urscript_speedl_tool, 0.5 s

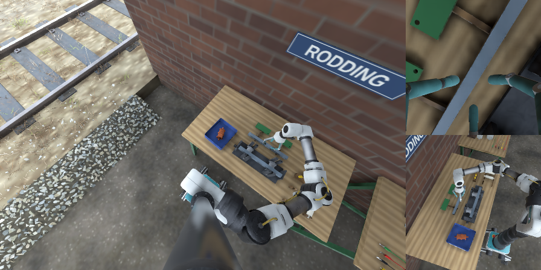R 531 1042 326, 0 100 0, -61 0 -79, 52, tips 0 -32 200, 29 17 200, -28 17 200. Base. Camera 1120, 0 93 36, 100 1 0

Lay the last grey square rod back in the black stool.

speedl(in_tool([-0.002, -0.005, 0.082, 0.00, 0.00, 0.00]), a=5)
rq_move(184)
set_thumb([0.000, 0.002, 0.000])
set_index([-0.005, -0.002, 0.000])
set_middle([0.001, -0.001, 0.000])
set_base([0.000, 0.000, 0.000])
